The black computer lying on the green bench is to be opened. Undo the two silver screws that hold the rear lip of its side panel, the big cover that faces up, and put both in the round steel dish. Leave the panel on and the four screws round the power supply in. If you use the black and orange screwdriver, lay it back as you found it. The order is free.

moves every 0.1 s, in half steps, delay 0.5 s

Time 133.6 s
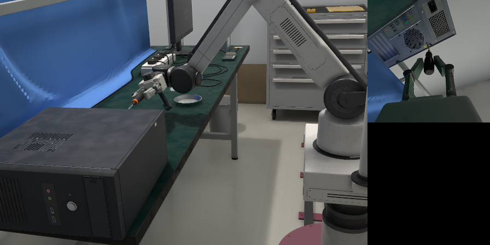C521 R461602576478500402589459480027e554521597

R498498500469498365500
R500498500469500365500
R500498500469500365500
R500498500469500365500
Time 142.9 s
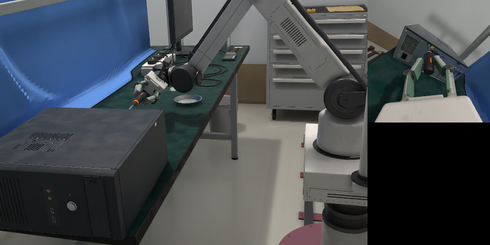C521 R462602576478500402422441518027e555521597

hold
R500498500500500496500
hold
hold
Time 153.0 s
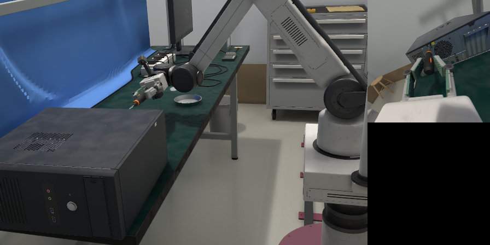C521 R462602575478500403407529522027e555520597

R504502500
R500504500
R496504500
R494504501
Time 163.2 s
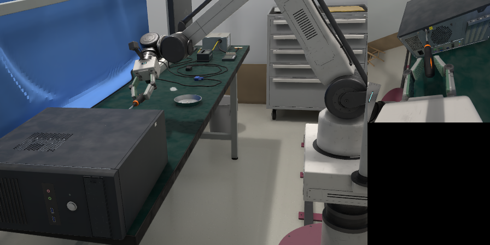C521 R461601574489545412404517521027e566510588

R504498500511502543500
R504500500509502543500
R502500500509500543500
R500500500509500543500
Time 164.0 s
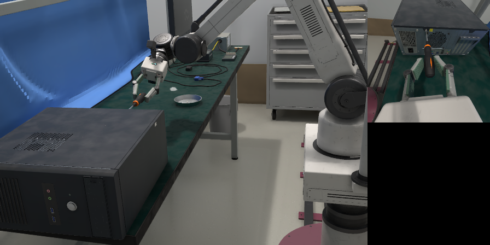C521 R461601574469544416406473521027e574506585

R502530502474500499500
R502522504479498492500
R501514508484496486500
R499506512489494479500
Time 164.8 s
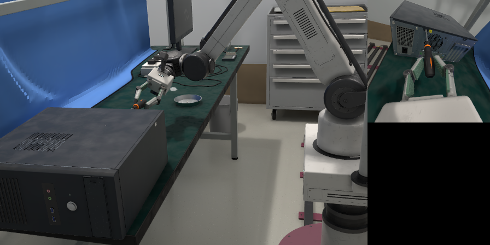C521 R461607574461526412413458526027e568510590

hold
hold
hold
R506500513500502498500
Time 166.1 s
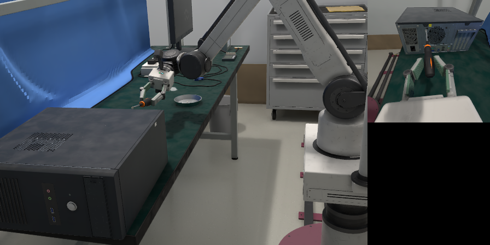C521 R466608585468527409405483528027e566513596

R567518607497520494500
R566516609497520494500
R566516609497520494500
R567516607497520494500
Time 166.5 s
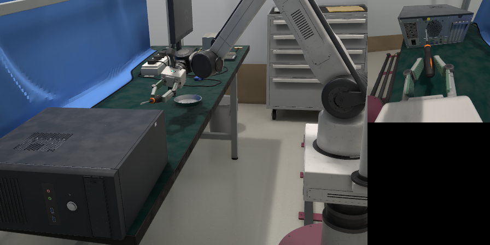C521 R474610599461527412408486536027e570512602

R567516607497520494500
R565516605497520494500
R565516605497520494500
R563516603500520496500
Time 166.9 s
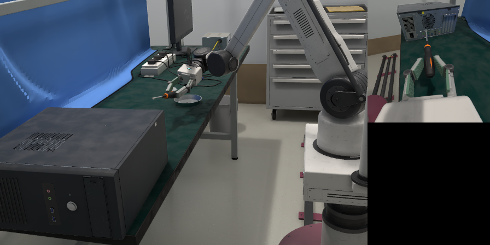C521 R486613618451527417413490548027e576513609

R563514601500520496500
R560516597498520496500
R556512592497518494500
R551514586498516496500
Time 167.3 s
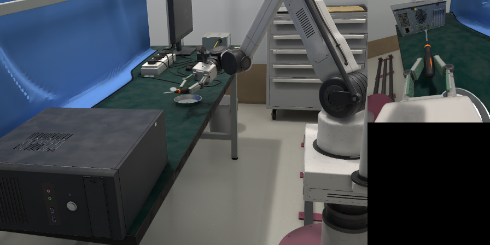C521 R498616637442527423419493558027e582514617

R546510577500514496500
R543510571500514496500
R536508562498512496500
R533508552498512498500
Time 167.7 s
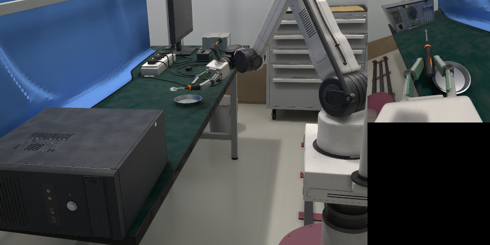C521 R509619654434528430427496568027e589516625

R527506543498510498500
R522504536500508498500
R513502525
hold
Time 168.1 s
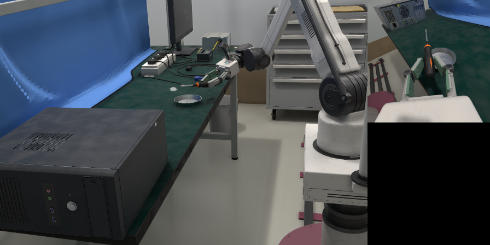C521 R517621669428529436433499574027e594518630

hold
R500500500
hold
R500504500
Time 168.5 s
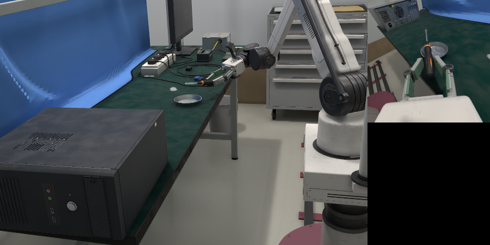C521 R523622677425529441438500578027e597520633

R502512500503500496500
R502524502507500491500
R502528502512500484500
R502532502514500482500
R502528500516500480500
R500522498516500480500
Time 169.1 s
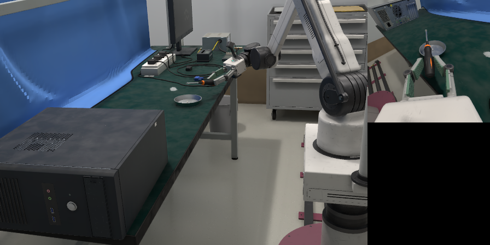C521 R523622678425529441439500579027e597520634

R498510498516500480500
R498502498514500482500
R498494500514500482500
R500488496514502482500
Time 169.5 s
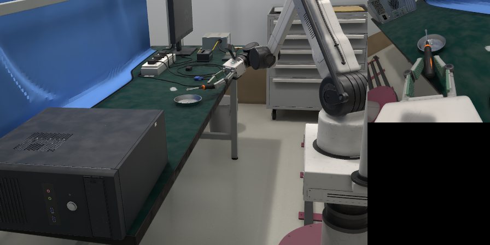C521 R524627679427538443439500579027e597520633

R496482497516500480500
R495480495516500480500
R494478497516500480500
R494480497514500482500
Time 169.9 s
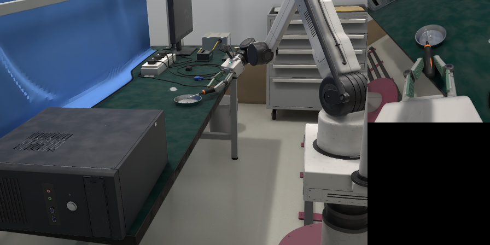C521 R523629678432551447438500579027e597516629

R495478493514502482500
R495478493514502482500
R491478493514500482500
R491482495512500484500
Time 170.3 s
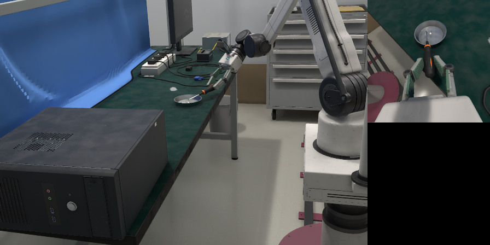C521 R523627678439563452439501579027e597511621

R494482499
R500480500500500500500
R506474503493500511500
R509468507486500518500
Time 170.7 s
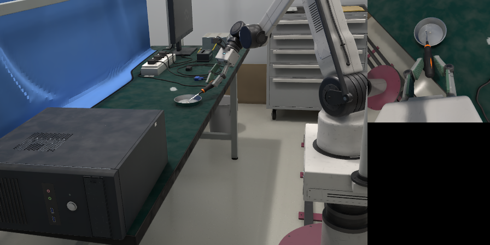C521 R522623677446573458439501579027e598507613

R511460507485500522500
R509462507483500522500
R506470503488500516500
R502486502493500509500
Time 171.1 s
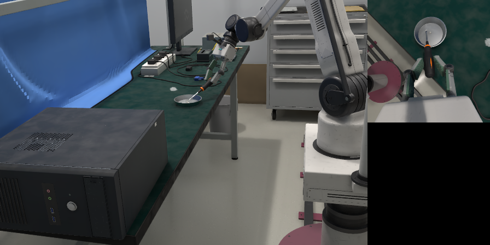C521 R521620676451579462439501579027e598504608

hold
hold
hold
R480500488
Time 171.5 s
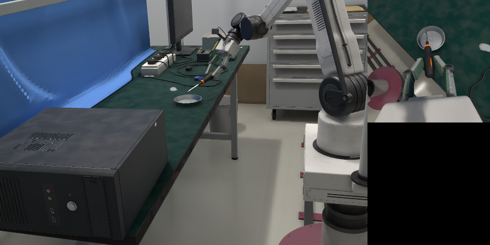C521 R522614678443569456439500579027e601505610

R459502475498498502500
R435504460496496502500
R420506451497496504500
R406506443497496504500
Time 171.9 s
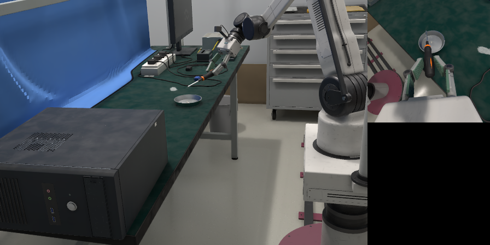C521 R523612678440566454439500579027e601505611

R398506436497496504500
R391506433495494505500
R389506431495494505500
R387508433495494507500
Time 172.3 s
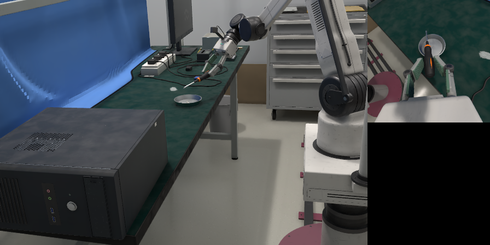C521 R517612674440565453438501579027e599505610

R389506431
R389506433495496507500
R389506431495496507500
R389508433495496507500
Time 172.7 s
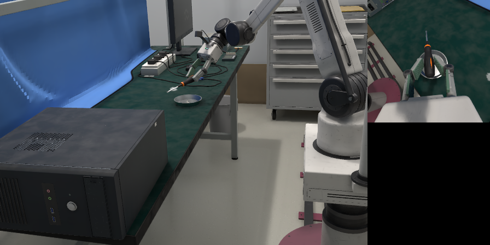C521 R500613664441563450436501577027e592506609

R387508431497496504500
R387508433497494504500
R387506433495494505500
R389506433495496507500
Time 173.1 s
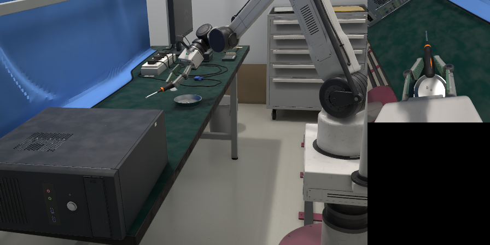C521 R480615652441560446433501575027e583509608

R391506431495496507500
R391508433497496506500
R394510436497496504500
R398510438497496504500
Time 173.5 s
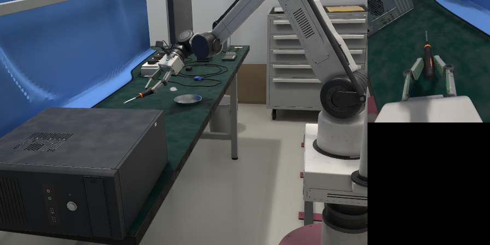C521 R460616640441557442431501572027e574513607

R402510441495496505500
R408510443495496505500
R413510446497496504500
R418510452497496504500
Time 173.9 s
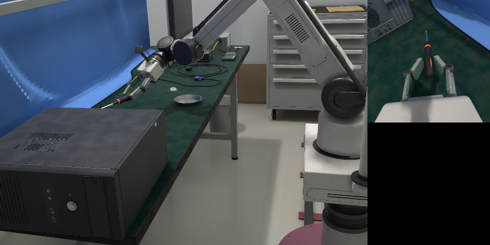C521 R441617628441553439429501570027e563518606

R424512453
R428514456497498504500
R434514458497498504500
R439516463
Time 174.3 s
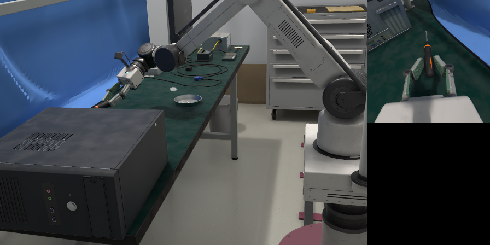C521 R424619617442550436426501568027e553525604

R446518466498498502500
R454524471498498502500
R463528474
R476534483
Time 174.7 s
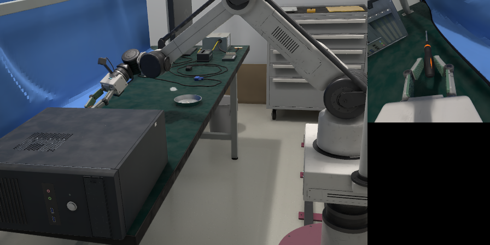C521 R410621609442548434425501566027e544532602

R487538490
R493538495
R496534497
R498528496
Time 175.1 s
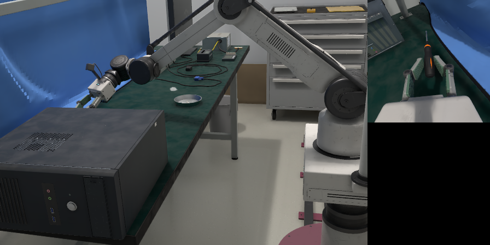C521 R400624603443546432424501565027e538539601

R500520496
R500512498
hold
hold
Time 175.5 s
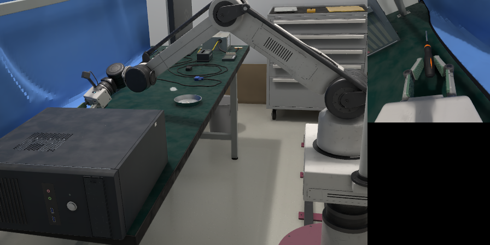C521 R397631600442545432424501565027e534544601

R500506500500500500518
hold
hold
R500500500
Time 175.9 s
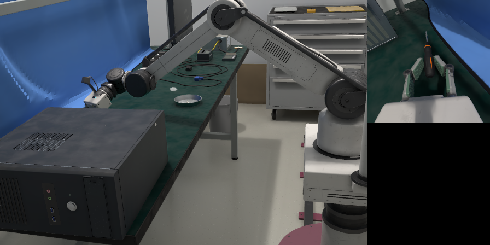C521 R396634600442545432424500565027e533546601

hold
hold
hold
hold
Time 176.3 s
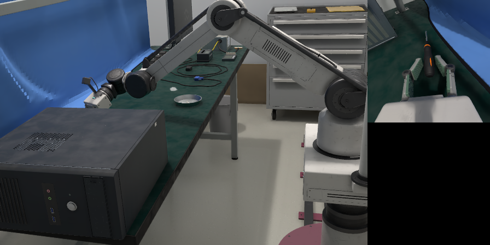C521 R396635600442545432424500565038e533546601

R502480502
R505458505
R512434515505500495500
R521424524511500491535
R530422535516500486500
R537426542520500483500
R538436546522500481500
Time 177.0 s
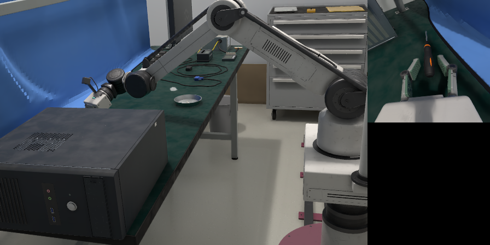C521 R396635600442545432424500565045e533546601

R535442542522500481500
R531450539520502483500
R528458531516500486500
R519472520511500491500
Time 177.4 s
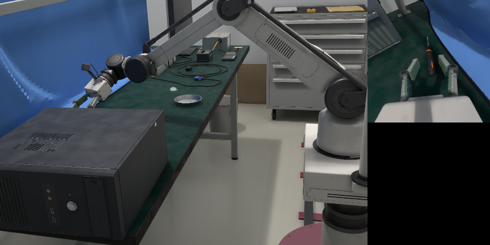C521 R399622603445551434424500565054e538538600

hold
R502496502
hold
hold
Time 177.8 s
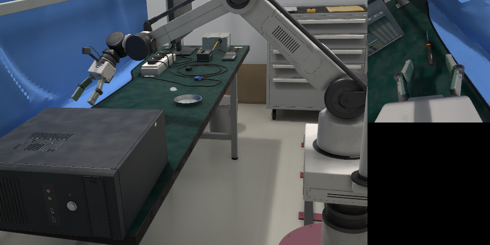C521 R405612611451565442424500565080e545530598

hold
hold
hold
hold
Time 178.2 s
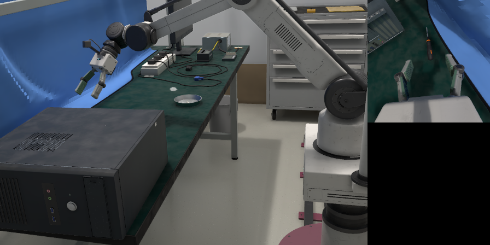C521 R408608613454570445424500565080e547527598

hold
hold
hold
hold
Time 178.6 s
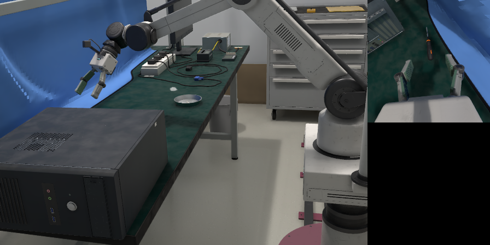C521 R408608613454570445424500565080e547527598

hold
hold
hold
hold
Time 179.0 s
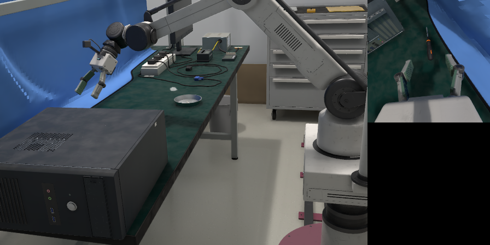C521 R408608613454570445424500565080e547527598

done
